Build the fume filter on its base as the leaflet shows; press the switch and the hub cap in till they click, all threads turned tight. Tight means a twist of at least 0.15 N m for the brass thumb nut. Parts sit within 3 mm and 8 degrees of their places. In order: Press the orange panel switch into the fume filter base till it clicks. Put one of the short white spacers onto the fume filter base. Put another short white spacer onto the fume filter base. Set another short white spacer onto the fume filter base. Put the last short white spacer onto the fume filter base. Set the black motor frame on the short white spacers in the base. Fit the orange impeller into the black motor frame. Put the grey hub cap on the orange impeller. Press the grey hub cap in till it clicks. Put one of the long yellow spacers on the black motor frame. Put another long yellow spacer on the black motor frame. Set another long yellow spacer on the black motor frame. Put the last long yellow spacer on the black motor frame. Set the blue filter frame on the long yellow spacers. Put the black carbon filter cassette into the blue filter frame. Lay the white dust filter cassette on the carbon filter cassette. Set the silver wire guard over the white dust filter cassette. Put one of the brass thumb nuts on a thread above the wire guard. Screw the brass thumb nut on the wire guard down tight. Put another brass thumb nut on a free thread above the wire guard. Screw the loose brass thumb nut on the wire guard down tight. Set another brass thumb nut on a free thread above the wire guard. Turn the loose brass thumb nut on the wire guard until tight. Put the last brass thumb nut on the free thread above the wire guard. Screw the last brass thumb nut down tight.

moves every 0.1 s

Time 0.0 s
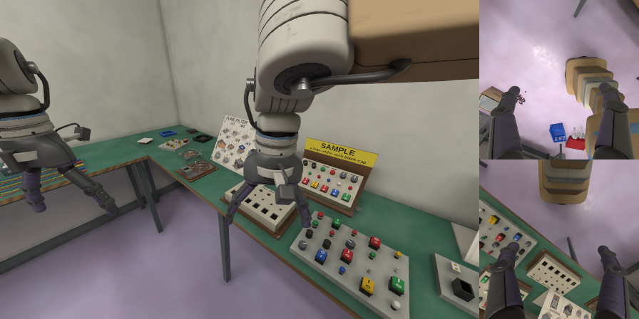C527 R513560305500600500400500505126t500426646i500574647e557488268 L420555308500600500600500495126t500575646i500426647e395487259 E503527

R501499499 L501499499
R501497498 L501497499
R501493498e499498504 L501492498e501495501
R501487498e499493506 L501486498e501488501
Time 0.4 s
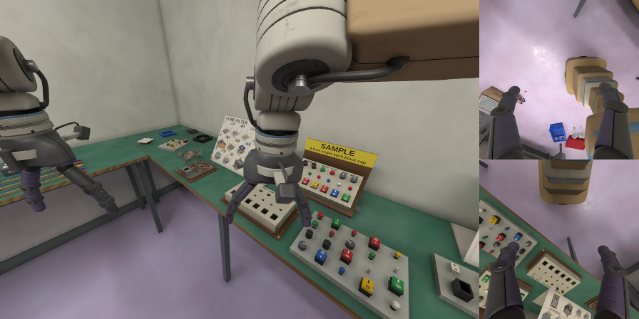C527 R513559305500600500400500505126t500426646i500574647e557489268 L420554308500600500600500495126t500575646i500426647e395488259 E503527

R501481499e498488506 L501481498e500482501
R501477499e497484504 L501478498e501479501
R501473498e495481502 L501473498501500500500e503476500
R501472498e495481500 L501472499e504476500
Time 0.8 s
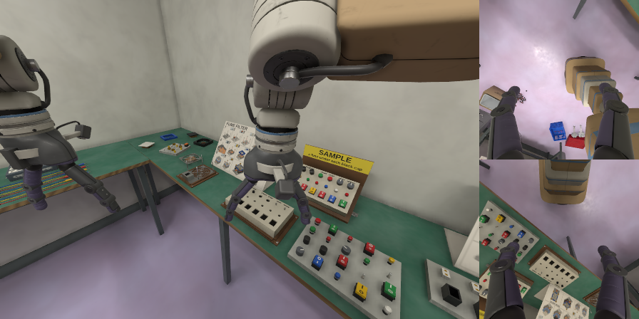C527 R513559306500600500400500505126t500426646i500574647e556491270 L420554309500600501600500495126t500575646i500426647e395488260 E503527

R501474499e495481500 L501473499e504477501
R501476499e496481502 L501475499e503478502
R502477499e497482503 L501477498e501479502
R502476499e498481502 L501476498e501478501
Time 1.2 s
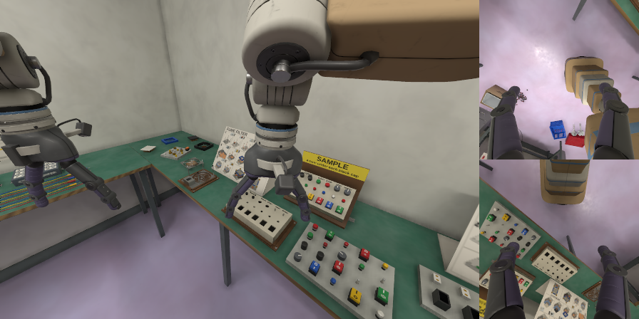C527 R513558307500600500400500505126t500426646i500574647e555492272 L420553310500600501600500495126t500575646i500426647e396488260 E503527

R501476498e497480501 L501475498e501477500
R501477498e497479500 L501474498e501477500
R501477498e498478500 L501474498501500500500e501477500
R501478498e498479500 L502475498e500478500
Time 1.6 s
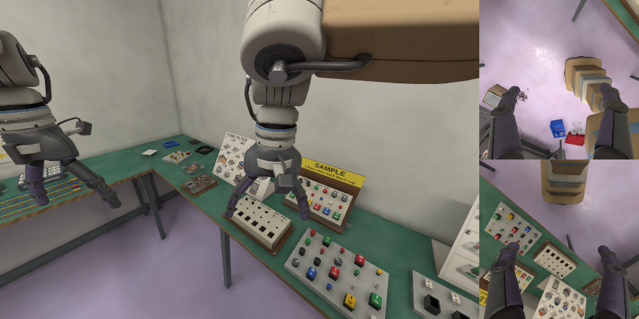C527 R513558308500600500400500505126t500426646i500574647e555491272 L420553310500600501600500495126t500575646i500426647e396486260 E503527

R501476499e498479499 L502474497e501477499
R501477499e498479500 L501475497e501478500
R502478498e499479500 L501476498e501478500
R501477498e498479500 L501476498501500500500e501478500
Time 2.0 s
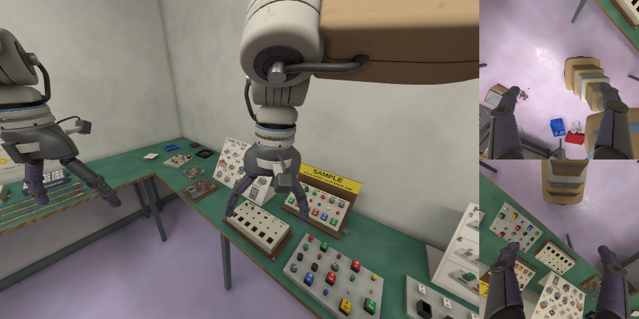C527 R513558308500600500400500505126t500426646i500574647e555493273 L420552311501600502600500495126t500575646i500426647e396487260 E503527

R501478499e498480500 L501476498e500478500
R501478499e498480501 L501477498e500478501
R502481498e501481503 L501480498e499480503
R502486498e502484504 L502485498e498484503
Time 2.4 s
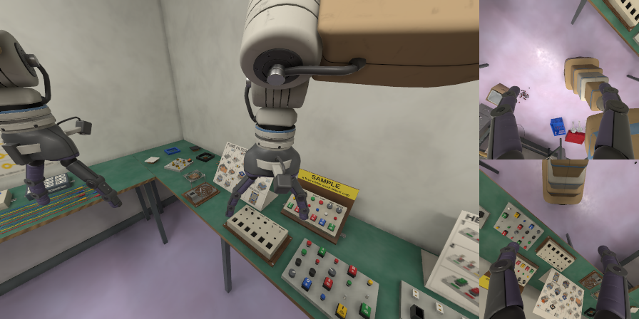C527 R513559309500600500400500505126t500426646i500574647e555493273 L420553311501600502600500495126t500575646i500426647e396488260 E503527

R501492499e501491503 L502490499e499491503
R501497499 L501496499e501498502
hold
L501498498
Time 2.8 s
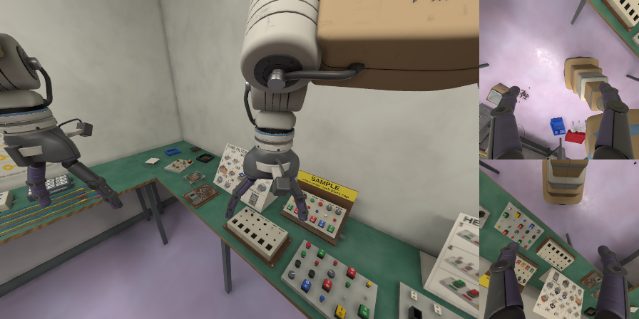C527 R513560309500600500400500505126t500426646i500574647e555492274 L420554311501600502600499495126t500575646i500426647e395487260 E503527

hold
hold
R508501497
R515504495e519496501
R528509491e535492498
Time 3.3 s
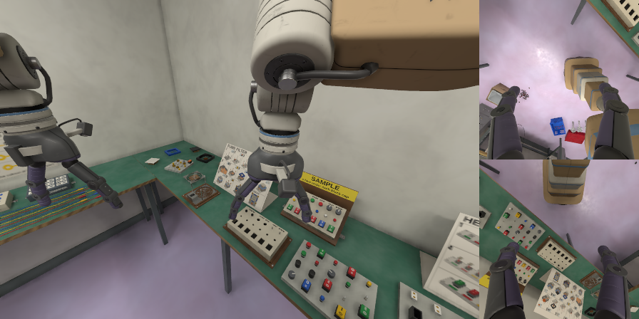C527 R515561308500600500400500505126t500426646i500574647e559492274 L420554311501600502600499495126t500575646i500426647e395487260 E503527

R540514488e546491495
R552518484e555493492
R559521482e560500492
R564523480e562507492
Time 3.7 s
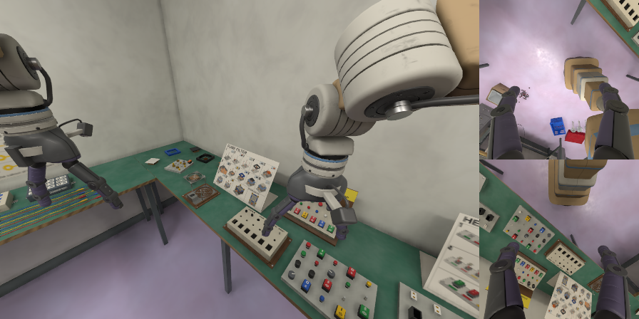C527 R534569303500600501400500505126t500426646i500574647e581489271 L420554311501600502600499495126t500575646i500426647e395487260 E503527

R564525481e560513490
R565525481e558516486
R564524481e555519482
R563523481e551521478
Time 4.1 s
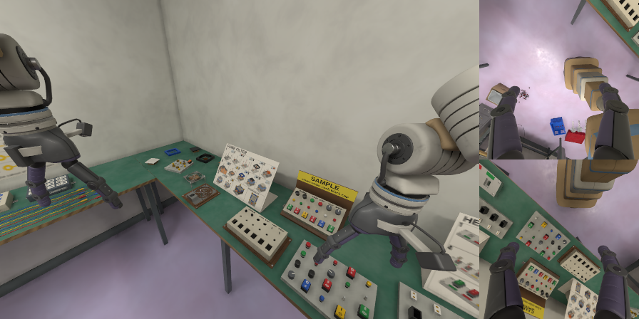C527 R557578296499600500400499505126t500426646i500574647e606496265 L420554311501600502600499495126t500575646i500426647e395487260 E503527

R561522482e547524476
R556520484500500499500e541525476
R550518485e535524476
R540514488500500499500e526520480
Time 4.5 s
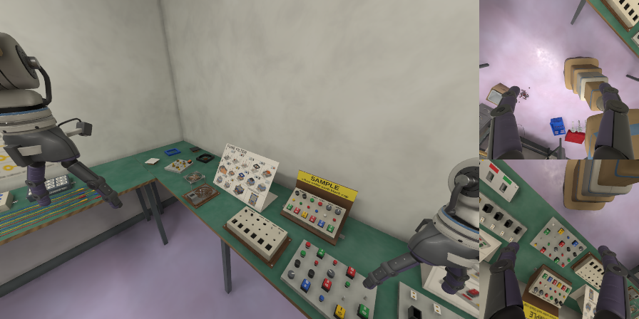C527 R583588289499600500400499505126t500426646i500574647e624506254 L420553311501600502600500495126t500575646i500426647e394487261 E503527

R531510491
R520506494
R511503496
R505501498
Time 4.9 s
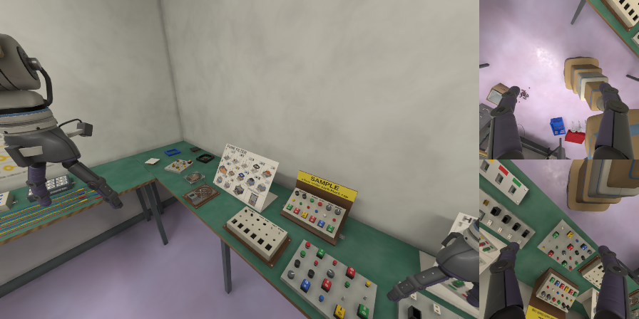C527 R593592287499600500400499505126t500426646i500574647e630512249 L420554311500600502600500495126t500575646i500426647e394487261 E503527

hold
hold
R499498499
hold
hold
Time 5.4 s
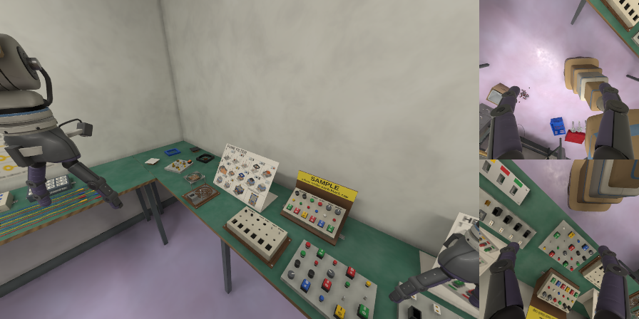C527 R593593286500600500400500505126t500426646i500574647e630512249 L420554311500600502600500495126t500575646i500426647e394487261 E503527

R499497498
hold
R499497498
hold
hold
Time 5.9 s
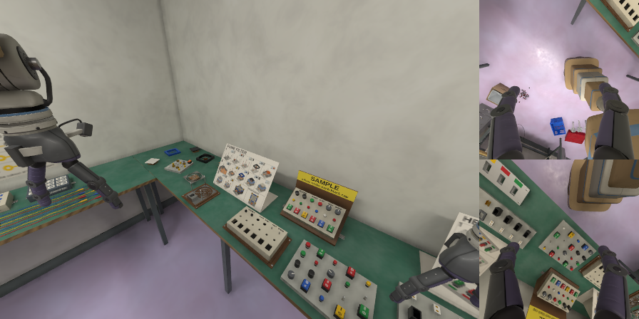C527 R593592286500600500400500505126t500426646i500574647e630512248 L420554311500600502600500495126t500575646i500426647e394487261 E503527

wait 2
L497498499501499500500
L491496499502497499500
L485494499502495498500
L479493499503493497500
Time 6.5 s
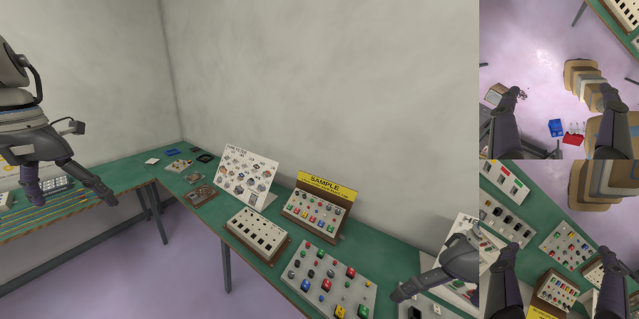C527 R593592286500600500400500505126t500426646i500574647e630512248 L417553311502600504600498499126t500575646i500426647e392487259 E503527

L473492499504492497500
L467492497505490496500e485502478
L462492495506488494500e482504474
L458494493507487493500e479509473
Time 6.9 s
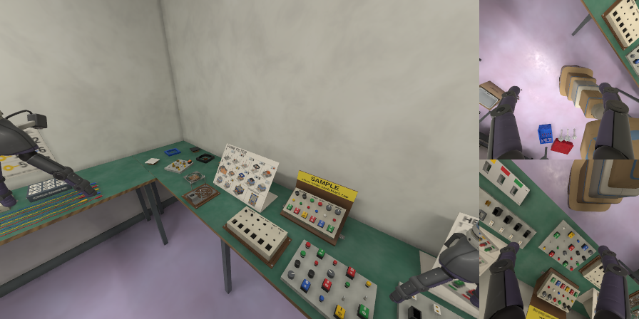C527 R593592286500600500400500505126t500426646i500574647e630512248 L404550311507599512599491512126t500575646i500426647e386489250 E503527

L455497491507486492500e476514473
L453502489506485490500e475518472
L454507487506485489500e474522472
L456514485506486487500e473528472
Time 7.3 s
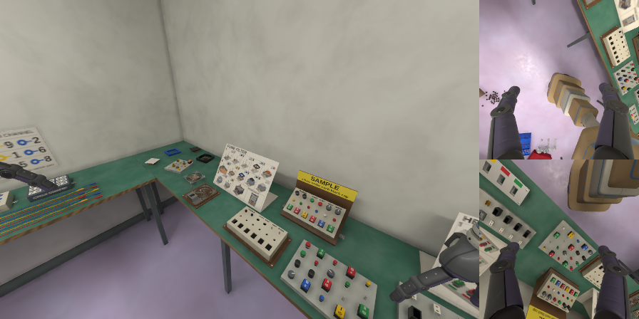C527 R593592286500600500400500505126t500426646i500574647e630512249 L389550308517596521593477528126t500575646i500426647e375496238 E503527

R500499499 L461522485505487485500e473533475
L467530487504489484500e475538480
L475537490503491484500e476542486
L485543495502494484500e478546494
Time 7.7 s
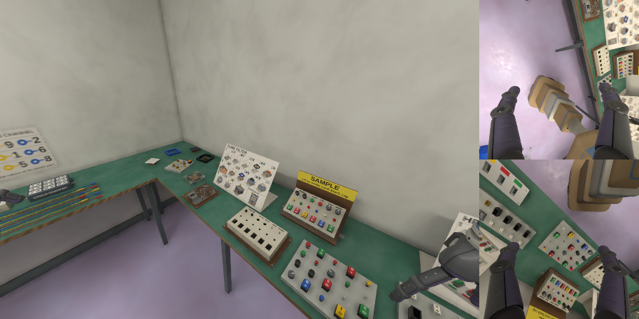C527 R593592287500600500400500505126t500426646i500574647e631512249 L373562303536587533578453542126t500575646i500426647e364512229 E503527

L496548500501496483500
L507550506500499484500
L518549511499503485500e489545517
L527546515499506488500e493544525
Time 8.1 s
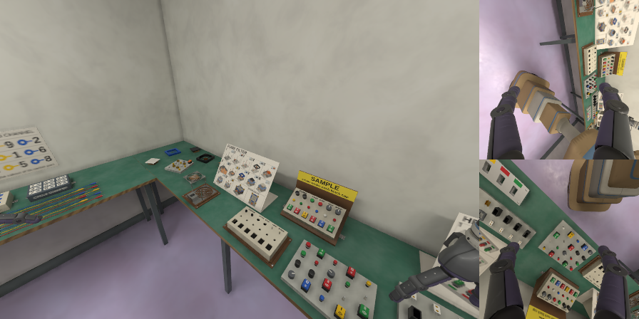C527 R593592287500600500400500505126t500426646i500574647e631512249 L374580305553578535564437543126t500575646i500426647e358532232 E503527

L536542520499509490500e497539532
L541537523499512493500e501531538
L544531523499514496500e505525543
L544524523499515500500e509514545
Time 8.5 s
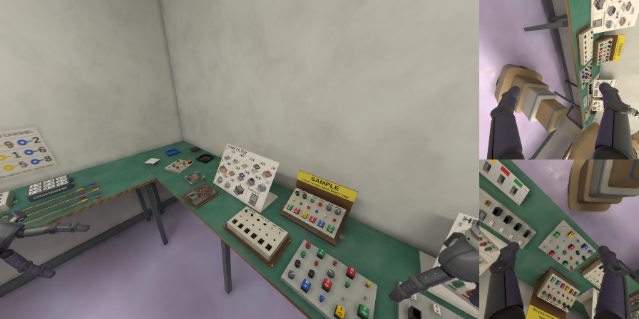C527 R593592286500600500400500505126t500426646i500574647e631512249 L391599315568569523561429534126t500575646i500426647e358546247 E503527

L541517523500515504500e512503544
L534511521500515508500e515495545
L527507519501515510500e518487542
L519501518502514513500e519481538
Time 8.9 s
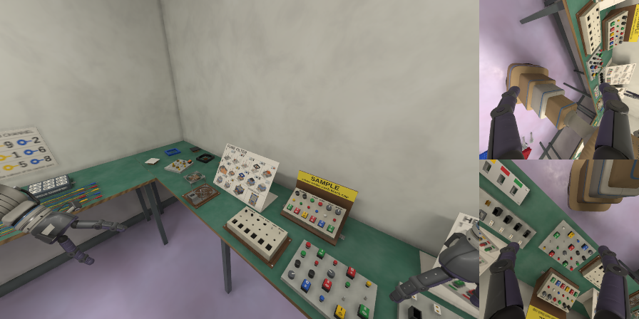C527 R593592286500600500400500505126t500426646i500574647e631512248 L405605324565575507573434519126t500575646i500426647e364544264 E503527

L509497517503513516500e520474533
L498496513502511518500e519472527
L487494509502509519500e519471521
L477493505501508520500e517471515
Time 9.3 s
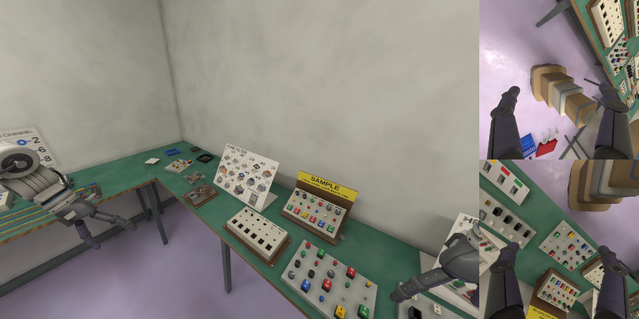C527 R593592286500600500400500505126t500426646i500574647e630512248 L405604330547588501588453504126t500575646i500426647e371534275 E503527

L471490502501506520500e516473512
L468488500501504519500e514475508
L467486499501503518500e512478505
L468485498500502516500e512478503
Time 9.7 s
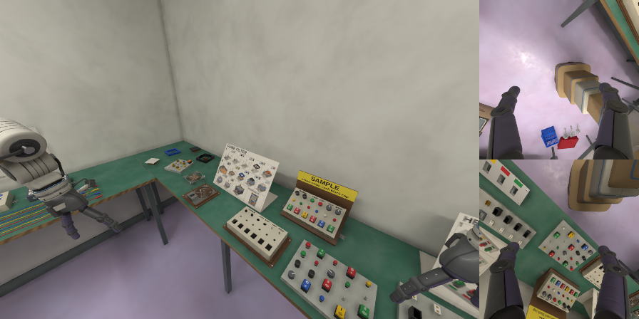C527 R593592286500600500400500505126t500426646i500574647e630512248 L391600331522598500598478497126t500575646i500426647e376523277 E503527

L471484498500502514500e512480503
L475484497500501512500e510484502
L479485497500500510500e508487501
L484488497500500508500e507490501
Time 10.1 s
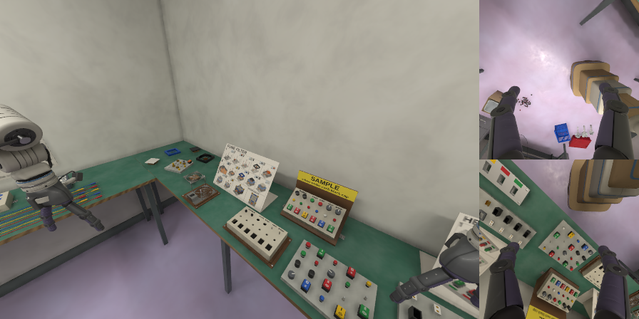C527 R593592286500600500400500505126t500426646i500574647e630512248 L380595330505600500600495495126t500575646i500426647e379516277 E503527

L489492498500500506500
L495495498
hold
hold
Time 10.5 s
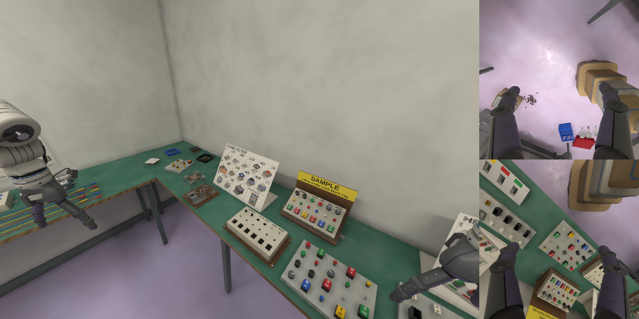C527 R593592286500600500400500505126t500426646i500574647e630512248 L377593330500600500600500495126t500575646i500426647e380514277 E503527

hold
hold
hold
L501498497
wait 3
B500501499
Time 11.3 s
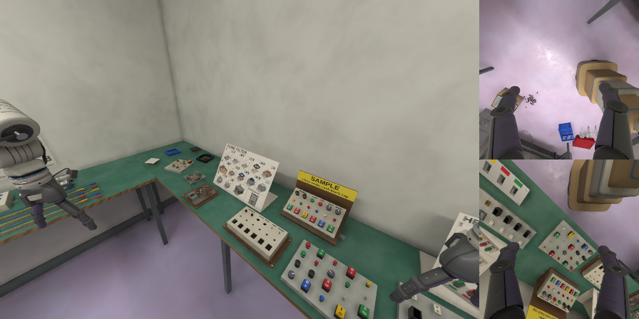C527 R593592286500600500400500505126t500426646i500574647e630512248 L377592330500600500600500495126t500575646i500426647e380514277 E503527

B502504497
B505509494
B508514490
B511520486
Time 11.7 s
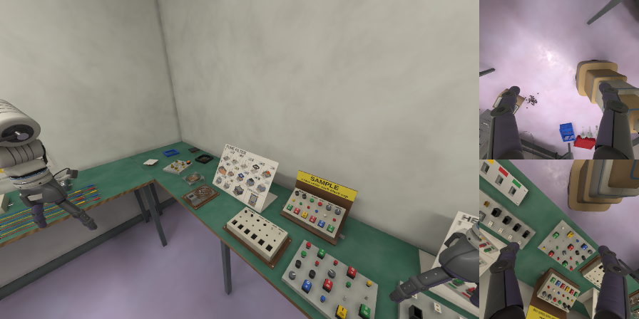C527 R593592286500600500400500505126t500426646i500574647e629512249 L377592330500600500600500495126t500575646i500426647e379514278 E503527

B513526482
B516531478
B519536475
B522540471
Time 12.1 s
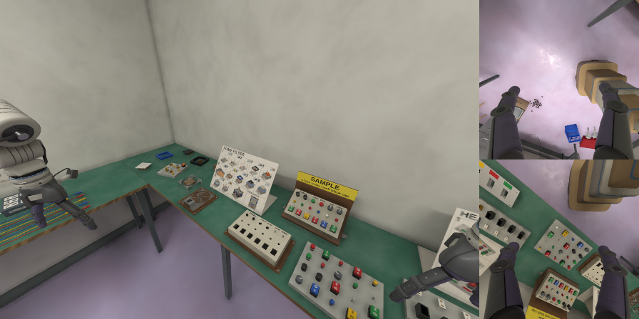C527 R593592286500600500400500505126t500426646i500574647e628512249 L377592330500600500600500495126t500575646i500426647e378514279 E503527

B524545468
B527549465
B529554462
B530556460
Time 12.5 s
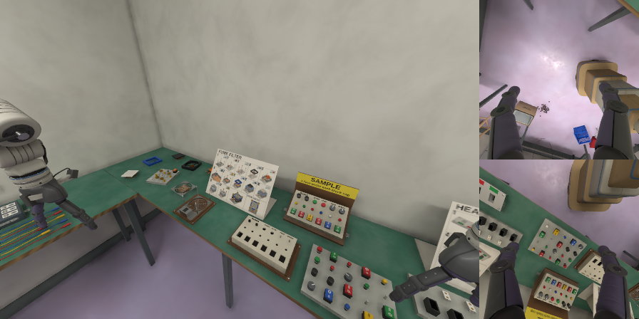C527 R593592286500600500400500505126t500426646i500574647e630512249 L377592330500600500600500495126t500575646i500426647e380514277 E503527

B533559458
B534561456
B536564454
B537567452
